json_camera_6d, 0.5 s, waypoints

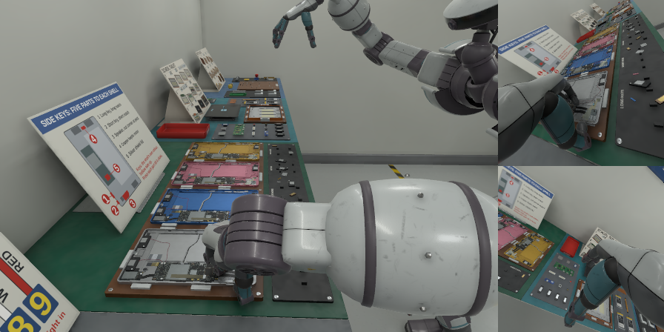R 182 -485 1291, 1 91 41, -100 -3 9, 119, tips 21 -14 152, 30 130 154, 6 130 155. L -38 211 609, -4 84 54, 53 47 -70, 26, tips 24 -25 133, 25 -90 135, 9 -54 93. Base. Camera 444, -1 -91 -41
{"right": {"position": [0.182, -0.485, 1.291], "rotation": [-0.099, 0.406, -0.909, -0.995, -0.034, 0.093], "gripper": 0.119, "thumb": [0.021, -0.014, 0.152], "index": [0.030, 0.130, 0.154], "middle": [0.006, 0.130, 0.155]}, "left": {"position": [-0.038, 0.211, 0.609], "rotation": [0.848, -0.257, 0.463, 0.528, 0.473, -0.705], "gripper": 0.026, "thumb": [0.024, -0.025, 0.133], "index": [0.025, -0.090, 0.135], "middle": [0.009, -0.054, 0.093]}, "base": [0.000, 0.000, 0.000]}

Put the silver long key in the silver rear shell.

{"right": {"position": [0.182, -0.485, 1.291], "rotation": [-0.099, 0.406, -0.909, -0.995, -0.034, 0.093], "gripper": 0.119, "thumb": [0.021, -0.014, 0.152], "index": [0.030, 0.130, 0.154], "middle": [0.006, 0.130, 0.155]}, "left": {"position": [-0.025, 0.212, 0.609], "rotation": [0.847, -0.258, 0.464, 0.530, 0.474, -0.703], "gripper": 0.027, "thumb": [0.025, -0.025, 0.133], "index": [0.025, -0.091, 0.135], "middle": [0.009, -0.054, 0.093]}, "base": [0.000, 0.000, 0.000]}
